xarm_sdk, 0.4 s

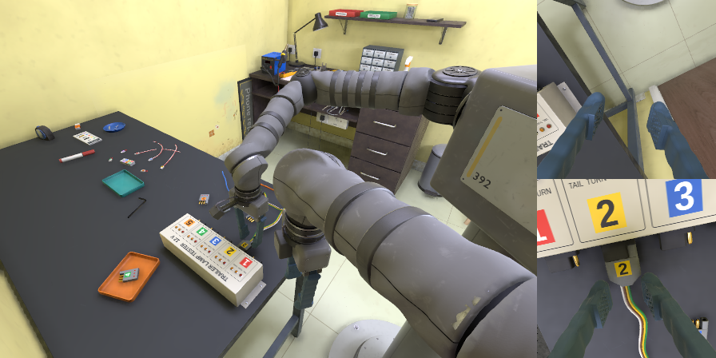R 525 -258 45, 1 0 -100, 59 -81 1, 32. L 471 -16 168, 0 0 -100, 0 100 0, 46. Camera 589 240 629, -19 -78 -60, -97 24 -1
right.set_servo_cartesian([524.6, -258.4, 45.0, 179.7, -0.4, 36.1])
right.set_gripper_position(218)
left.set_servo_cartesian([471.4, -15.7, 167.5, -179.9, 0.0, -179.8])
left.set_gripper_position(314)

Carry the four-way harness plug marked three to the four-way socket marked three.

right.set_servo_cartesian([497.6, -335.1, 66.3, 179.7, -0.3, 33.2])
right.set_gripper_position(313)
left.set_servo_cartesian([471.0, -16.4, 167.9, -179.9, 0.0, -180.0])
